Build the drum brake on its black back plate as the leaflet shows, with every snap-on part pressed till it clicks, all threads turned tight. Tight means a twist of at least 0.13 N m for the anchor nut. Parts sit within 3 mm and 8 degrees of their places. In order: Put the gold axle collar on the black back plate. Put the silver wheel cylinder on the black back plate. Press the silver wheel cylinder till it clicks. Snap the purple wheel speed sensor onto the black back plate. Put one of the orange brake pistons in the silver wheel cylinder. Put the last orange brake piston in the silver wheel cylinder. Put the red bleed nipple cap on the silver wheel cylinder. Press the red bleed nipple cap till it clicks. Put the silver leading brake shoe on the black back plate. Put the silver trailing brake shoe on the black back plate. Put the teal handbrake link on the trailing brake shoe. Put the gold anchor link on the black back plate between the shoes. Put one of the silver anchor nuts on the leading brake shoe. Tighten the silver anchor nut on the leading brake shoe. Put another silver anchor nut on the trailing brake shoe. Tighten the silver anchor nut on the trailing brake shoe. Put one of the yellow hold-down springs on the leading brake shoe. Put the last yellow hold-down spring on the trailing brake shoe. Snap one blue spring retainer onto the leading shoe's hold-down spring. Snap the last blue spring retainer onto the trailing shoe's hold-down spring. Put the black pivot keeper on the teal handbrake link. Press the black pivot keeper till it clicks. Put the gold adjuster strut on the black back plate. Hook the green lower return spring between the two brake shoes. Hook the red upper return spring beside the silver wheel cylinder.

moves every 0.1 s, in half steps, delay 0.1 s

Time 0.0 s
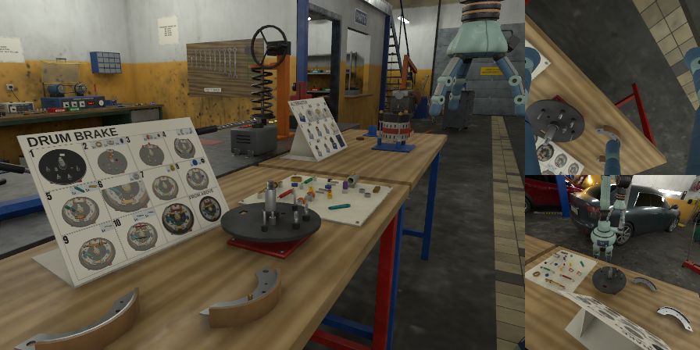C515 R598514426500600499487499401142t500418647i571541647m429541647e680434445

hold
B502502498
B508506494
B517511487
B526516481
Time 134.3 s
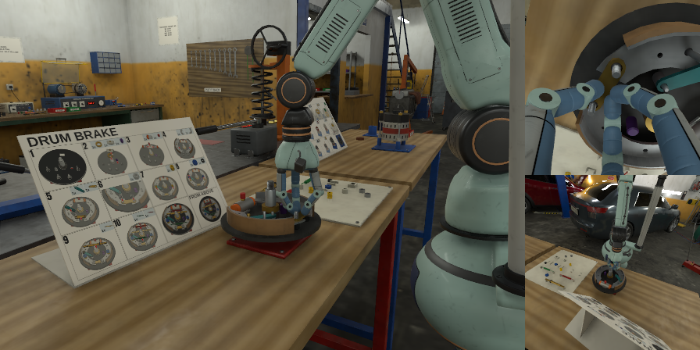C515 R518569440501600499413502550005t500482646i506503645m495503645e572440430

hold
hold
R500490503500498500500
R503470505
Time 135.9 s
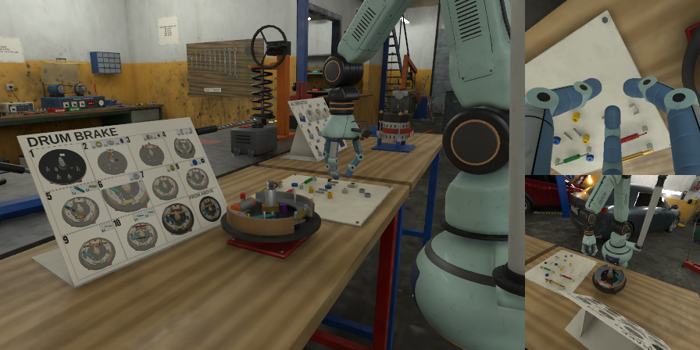C515 R552560485500600499400500493026t500479647i518511647m482511647e586437436

R566516586501468498500
R565518585503468500500
R565524588503468500500
R565530585501468498500
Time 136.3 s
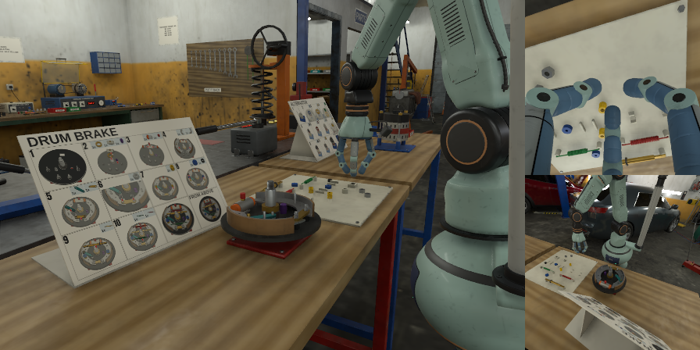C515 R566563504500600499405499469026t500479647i518511647m482511647e585441448

R558540577501470498500
R550554568503474500500
R536558548503482500500
R518552523501492498500
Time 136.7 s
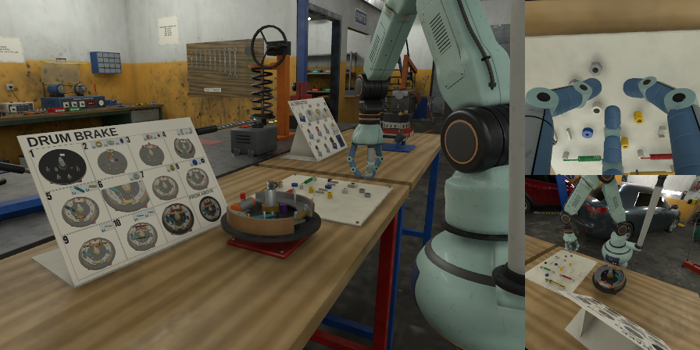C515 R578573520499600500414499450026t500479647i518511647m482511647e586448464

R505536507
R500516500
hold
hold
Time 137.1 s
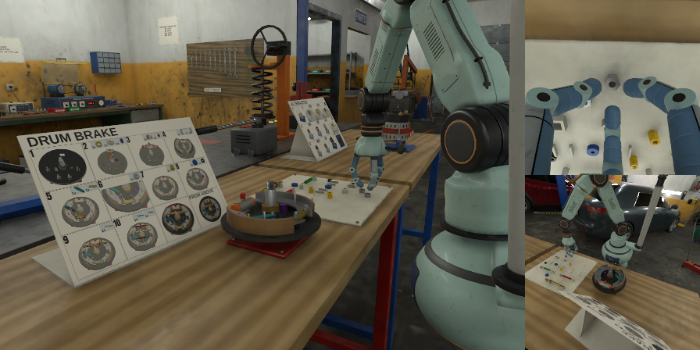C515 R579579522500600500415500448026t500479647i518511647m482511647e585450467

hold
R499516502500496500500
R500532503
R502532501500498500500
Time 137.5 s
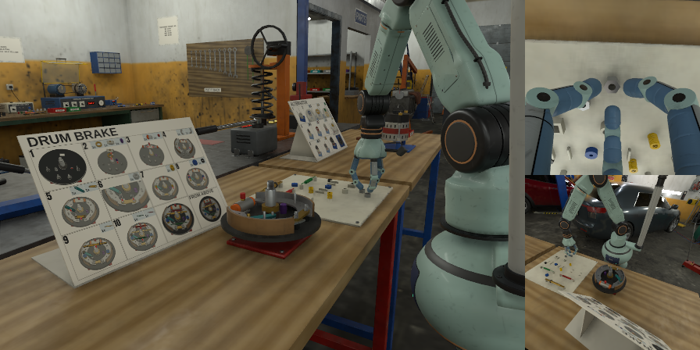C515 R579582522500600500416500447026t500479647i518511647m482511647e585451470

R500524500
R498514499
hold
hold
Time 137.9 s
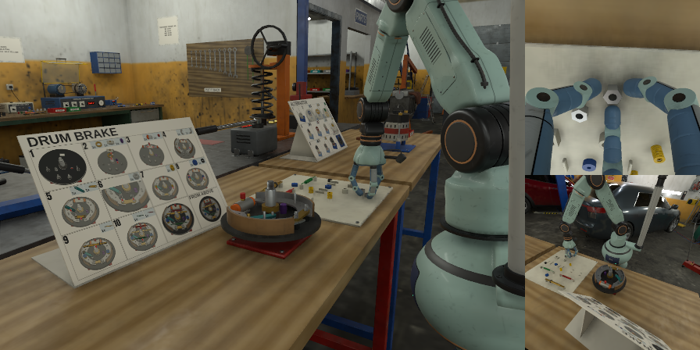C515 R579586522500600500416500446026t500479647i518511647m482510647e584453472

Rt500506500i496497500m505497500
hold
Rt500506500i496497500
Rt500506500i495497500m505497500
Rt500506500i495498500m505497500
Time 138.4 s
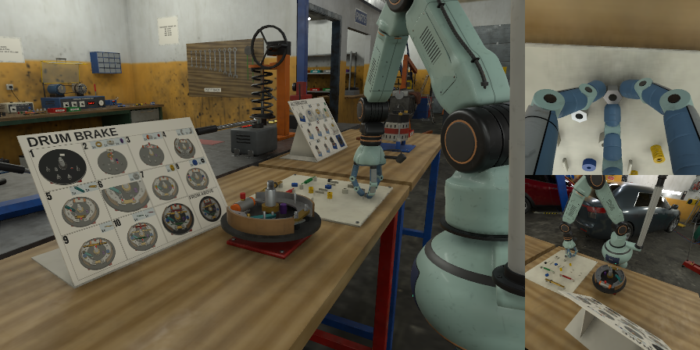C515 R579586522500600500416500446016t500485647i514508647m486508647e584453472

R500502500t500502499i499499499m501499499
Rt500509495i489494493m511494493
Rt500516490i480488486m520488486
R500500500t500521487i474485481m526485481
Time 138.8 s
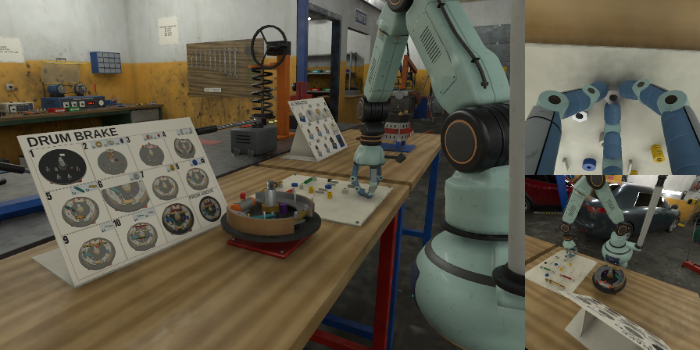C515 R579586522500600500416500446012t500487647i513507646m488507646e584453472

R500492500
R500482500
R500474500
R500470500
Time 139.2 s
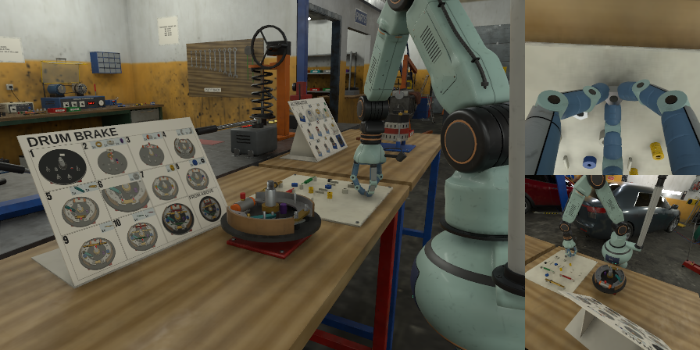C515 R579583522500600500416500446011t500488646i512507646m488507646e585451469

R500480500
hold
hold
hold
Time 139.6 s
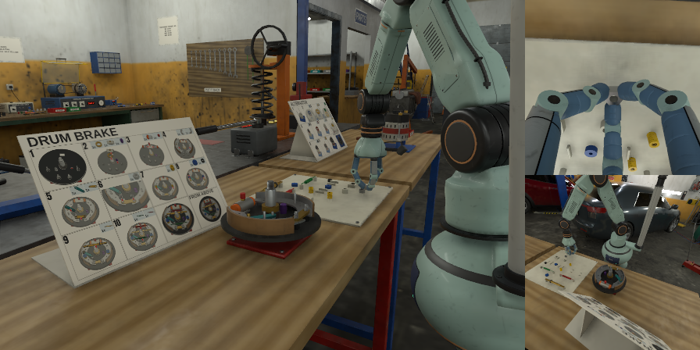C515 R579580522500600500416500446011t500488646i512507646m488507646e585450468

R497482495500496500500
R492462488500490500500
R480454471500480500500
R467454455500470500500
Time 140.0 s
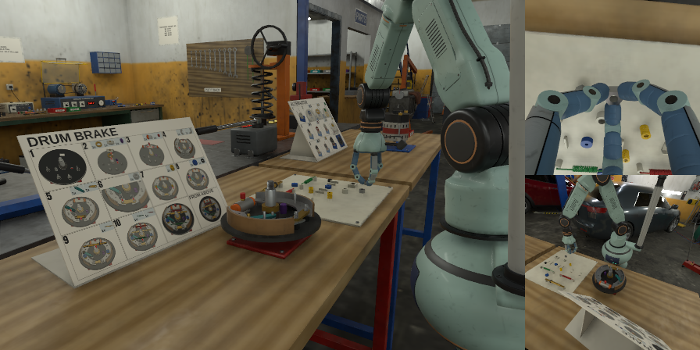C515 R577573519500600500420500440011t500488646i512507646m488507646e585446461

R456458440500462500500
R447462430499454502500
R442466420497446500500
R437468414498442499500
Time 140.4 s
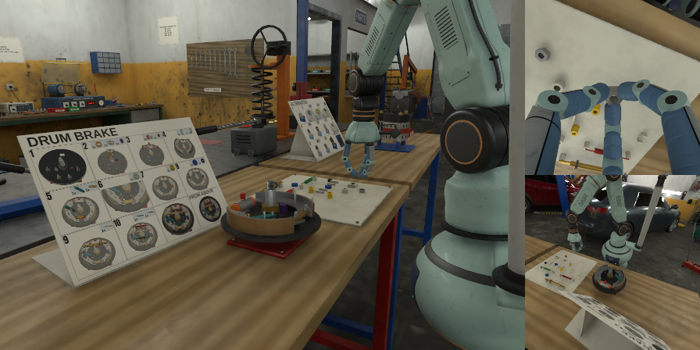C515 R567565506500600501441500419011t500488646i512507646m488507646e585441450

R435472409500440500500
R432476407499438502500
R432478407497438500500
R432480407497438500500
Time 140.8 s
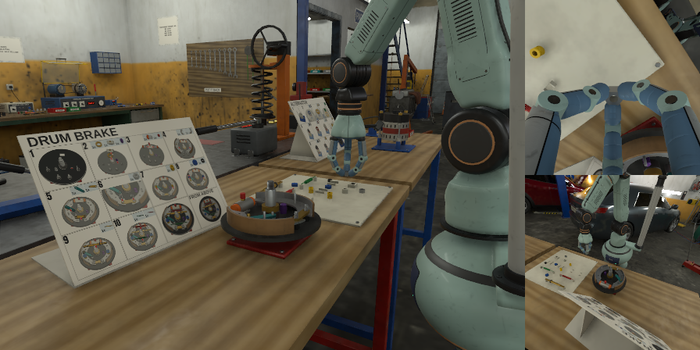C515 R551559483501600501489501401011t500488646i512507646m488507646e587436432

R432480407497438500500
R433484408499440502500
R434488411499440502500
R438492415496444502500
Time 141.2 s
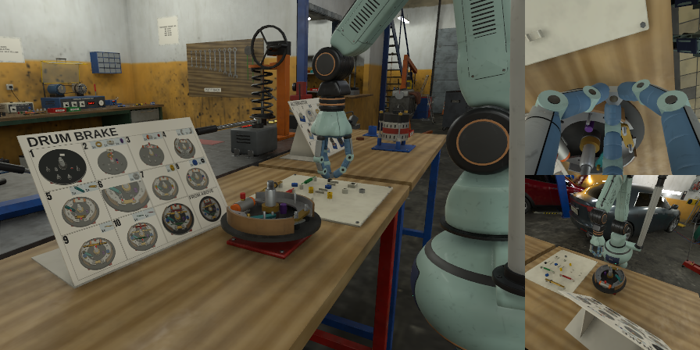C515 R539556465500600502530501405011t500488646i512507646m488507646e590435427

R445498428496452502500
R453506440497460500500
R461520447497466500500
R466534453499470502500
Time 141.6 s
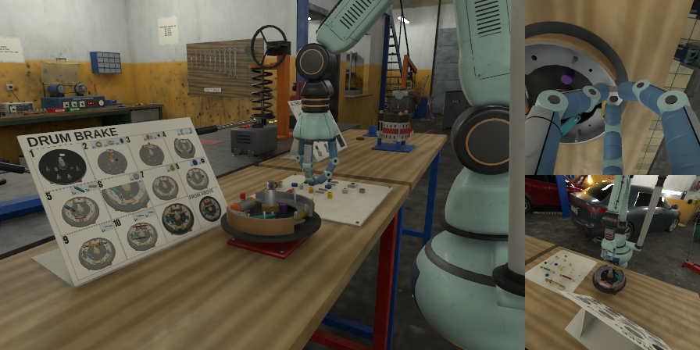C515 R527557448501600500563500423011t500488646i512507646m488507646e587436427

R479538472499480502500
R491538490
R498524499
hold
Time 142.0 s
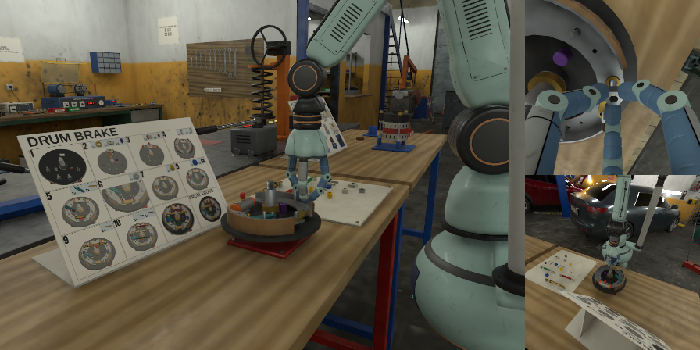C515 R524564445500600500570500429011t500488646i512507646m488507646e580438428

hold
R500502500
R498504499
R498508499
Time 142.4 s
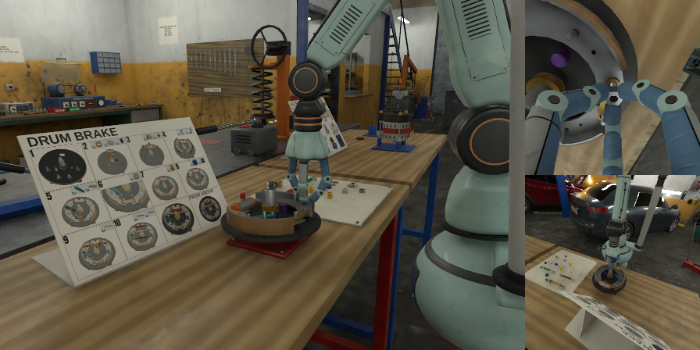C515 R524564445500600500570500428011t500488646i512507646m488507646e580438429

R500512500
R500514500
R500512500
hold
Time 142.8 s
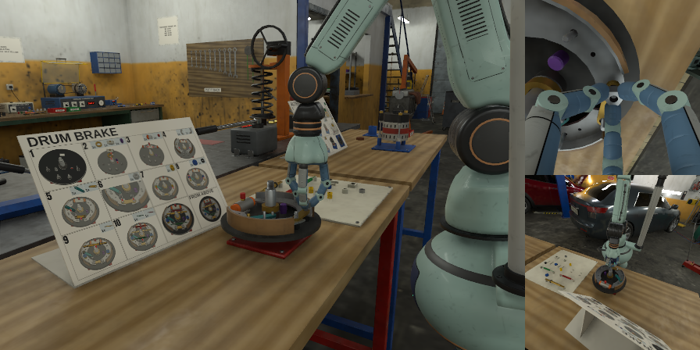C515 R524567445500600500570500428011t500488646i512507646m488507646e577438429

hold
Rt500519489m526486481
hold
R500502500500508500500
R500502500500548500500
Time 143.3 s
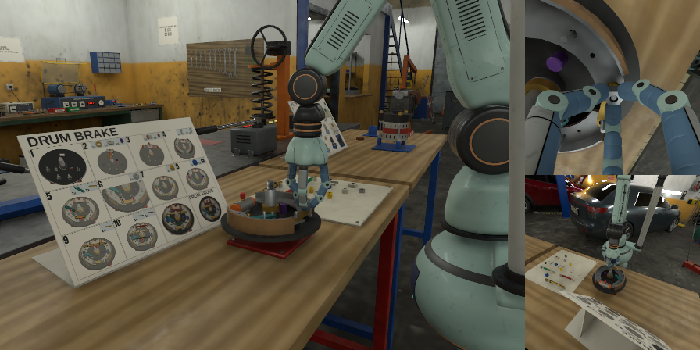C515 R524567445500600500568500427010t500488646i512507646m489507646e577438429

R500502500500590500500
R500502500500610500500
R500502500500612500500
R500502500500616500500i474487482m524485482
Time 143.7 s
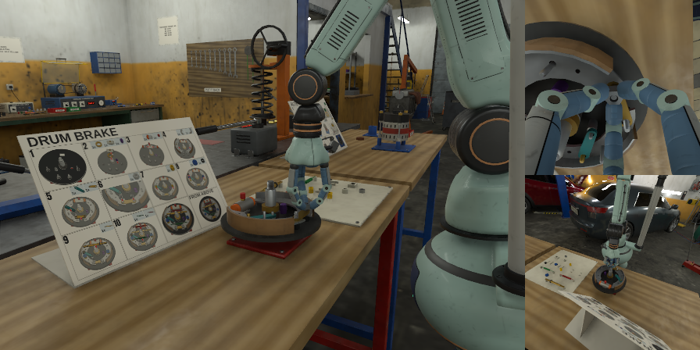C515 R524567445500600500499500400010t500488646i513506646m490508645e577438429

R500502500500616500500
R498504499500614500500
R498504499500616500500
R498504499502616501500
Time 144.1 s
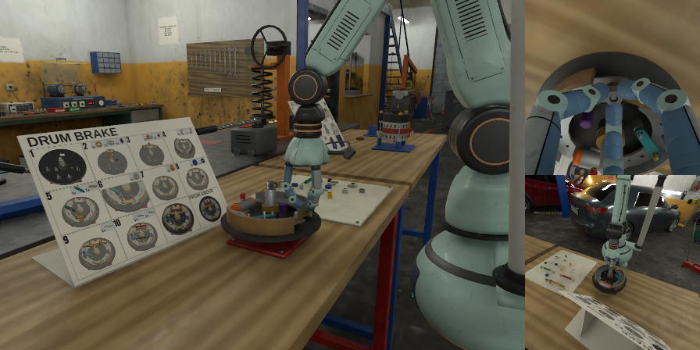C515 R524568445500600500422500438010t500488646i513506646m490508645e577438429

R498504499502614501500
R498504499499614502500i473488482m523484482
R498504499499612502500
R497504500500614500500
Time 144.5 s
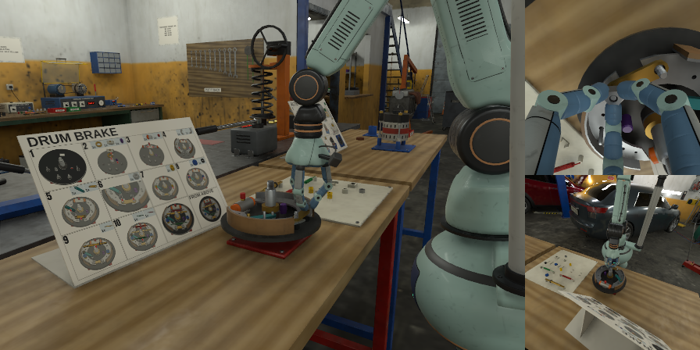C515 R524568445500600500402500519010t500488646i513507646m489507645e577438429

R497506500500616500500
R497506500502616501500
R497506500502614501500
R497506500499614502500
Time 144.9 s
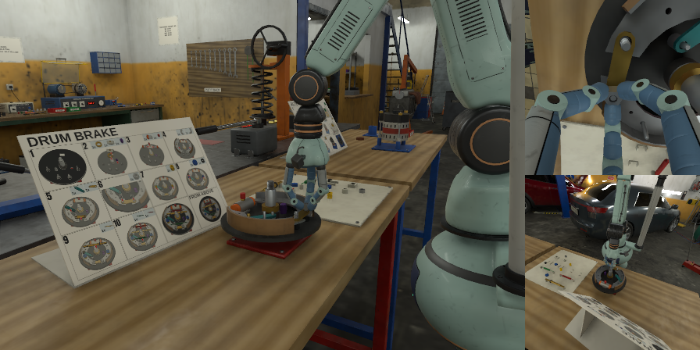C515 R524568444500600500452500588010t500487646i512507646m489507645e577438429

R497506500499614502500
R497506500502614501500
R499508502502614501500
R499508502500616500500
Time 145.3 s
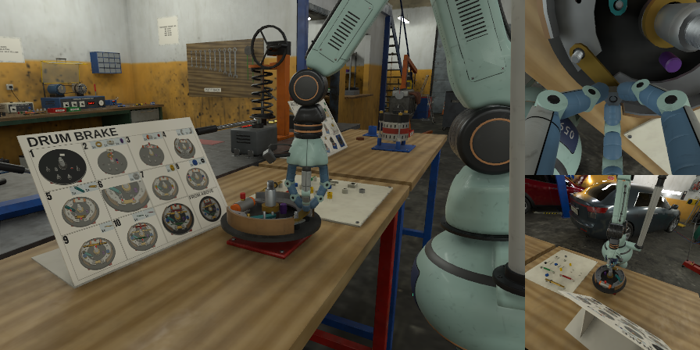C515 R524568444500600500525500597010t500488646i512507646m488507645e577438429

R499508502500616500500
R499508502500616500500
R499508502500608500500t500515492i480490488m519489488
R500508500500566500500t500505498i493496497m507496497
